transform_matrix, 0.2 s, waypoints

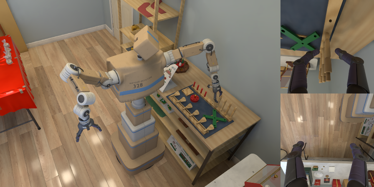R 288 -520 345, 0 0 -100, 0 100 0, 126, tips 0 -74 146, 0 74 147. L 364 607 121, 45 12 -88, -26 97 0, 42, tips 0 30 146, 0 -29 146. Base. Camera 1023 -615 1417, -59 37 -72, 51 86 2
right matrix: -1.000 0.000 -0.002 0.288 0.000 1.000 0.001 -0.520 0.002 0.001 -1.000 0.345; gripper: 0.126; thumb: 0.000 -0.074 0.146; index: 0.000 0.074 0.147
left matrix: -0.854 -0.260 0.449 0.364 -0.230 0.965 0.122 0.607 -0.466 0.001 -0.885 0.121; gripper: 0.042; thumb: 0.000 0.030 0.146; index: 0.000 -0.029 0.146
base: 0.000 0.000 0.000

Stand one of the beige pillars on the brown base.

right matrix: -1.000 0.000 -0.001 0.288 0.000 1.000 0.001 -0.520 0.001 0.001 -1.000 0.345
left matrix: -0.855 -0.260 0.449 0.367 -0.230 0.966 0.122 0.608 -0.466 0.001 -0.885 0.115; gripper: 0.033; thumb: 0.000 0.025 0.146; index: 0.000 -0.024 0.146
